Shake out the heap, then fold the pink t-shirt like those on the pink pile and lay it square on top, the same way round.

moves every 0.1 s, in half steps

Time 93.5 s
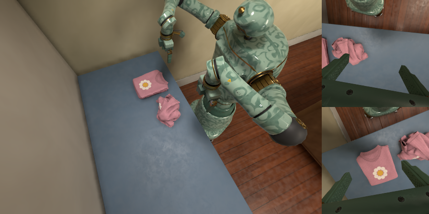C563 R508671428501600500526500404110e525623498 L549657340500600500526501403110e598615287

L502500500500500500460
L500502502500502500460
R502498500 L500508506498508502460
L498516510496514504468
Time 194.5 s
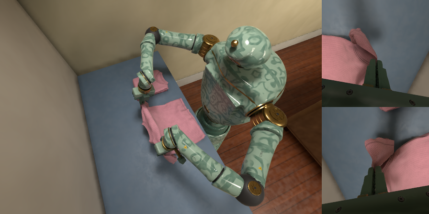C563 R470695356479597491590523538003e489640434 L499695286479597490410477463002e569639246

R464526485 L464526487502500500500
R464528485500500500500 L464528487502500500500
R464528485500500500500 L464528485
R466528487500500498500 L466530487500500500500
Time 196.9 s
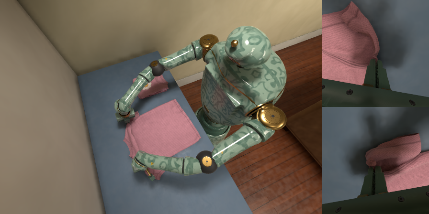C563 R441739344491599496592510538003e493669401 L470739274490599496408489462002e547668271

hold
R500498502 L502498500
hold
R502500500500500500533 L502500500500500500534
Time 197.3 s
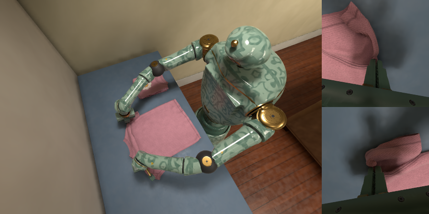C563 R441739345490599496592511538003e493669401 L471739274490599496408489462002e547669272

hold
hold
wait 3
R500496500 L500496500
R500488500 L500488500
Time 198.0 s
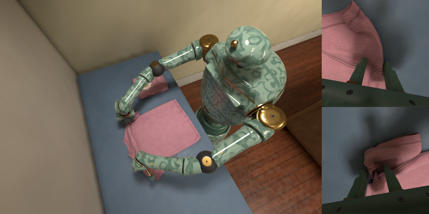C563 R441739344491599496592510538036e493669400 L471739274490599496408489462036e547669272

R500478502 L500478502
R502464502 L502464500
R502454500 L502454500
R502446500500500502500 L502446500500500502500e505466480
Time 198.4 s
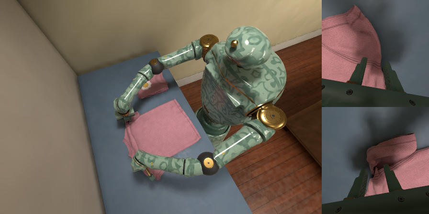C563 R441733345490599496592511538036e492666403 L471732274490599496408489462036e548666269

R502444502500500504500e489466522 L502444500498500504500
R500444512498500506500e487464536 L508444492496500506500
R501446520496500508500 L516446489498500508500
R505448532496500508500 L525450481498500508500
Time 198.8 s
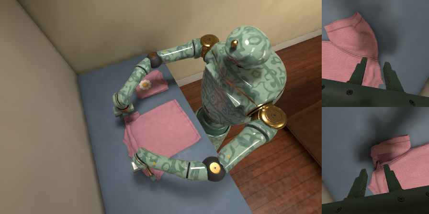C563 R441722347486599494591515538036e489659410 L472721273486599494409484462036e551659263

R507450540496500510500 L531450475496500508500
R506458546498500508500 L535456473496500508500
R506462546498502508500 L537462473498500508500
R507472538498502506500 L533472475498500506500
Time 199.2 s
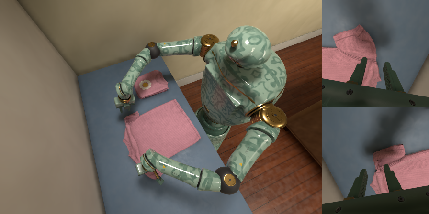C563 R442712355479597492590522537036e488655424 L479712268480597491410478462036e560654252

R503480530498500504500 L525480481498500504500
R501490518 L514490490
hold
hold
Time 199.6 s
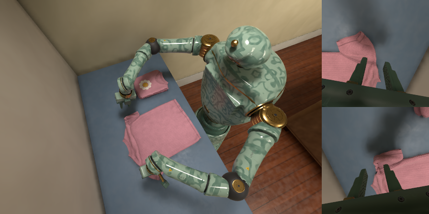C563 R443710360477597491590524537036e488653429 L482710265478597490410476463036e564653249

R502498500
hold
hold
R500500502
hold
R500498502
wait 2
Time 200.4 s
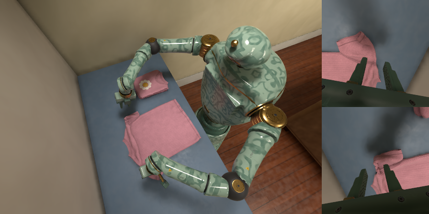C563 R443710360478597491590524537036e488653429 L482710265478597490410476463036e564653249

hold
R500500500500504500504 L506496510502496500500
R500500500498508500500 L511492522502490500500
R500500500496514498500 L517490535504482500500
